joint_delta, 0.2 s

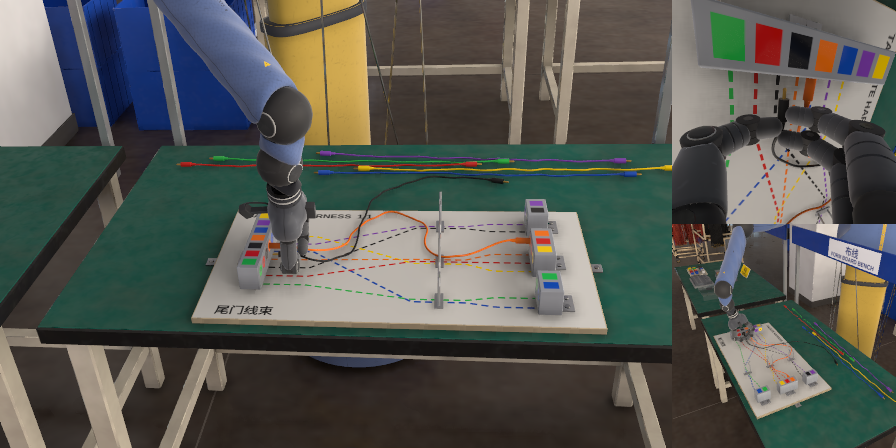R joints 68 62 -103 72 -70 15 -38, 600 -632 44, -29 23 -93, -68 64 36, 0, tips 0 -14 159, 15 11 161, -15 4 160. Torso joints 940. Base. Camera 1666 -1317 882, -68 51 -52, 62 78 -6

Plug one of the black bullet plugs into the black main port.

R498502500500498499506500t500510494i500491495m500492495 B500500500
